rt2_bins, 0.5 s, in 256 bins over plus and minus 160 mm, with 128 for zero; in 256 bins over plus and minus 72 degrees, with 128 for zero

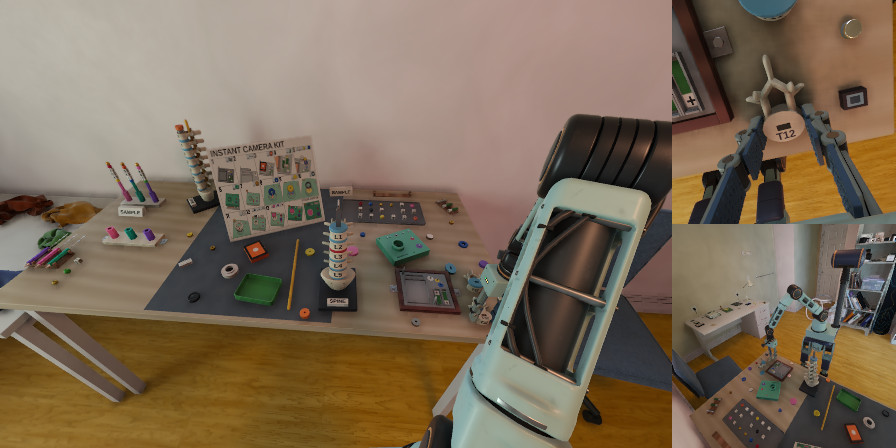R 412 -298 28, -1 1 -100, -7 -100 0, 42. Base. Camera 6 133 703, 77 -2 -63, -2 -100 0

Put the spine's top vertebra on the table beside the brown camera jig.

0 128 128 126 128 128 128 151 128 128 128
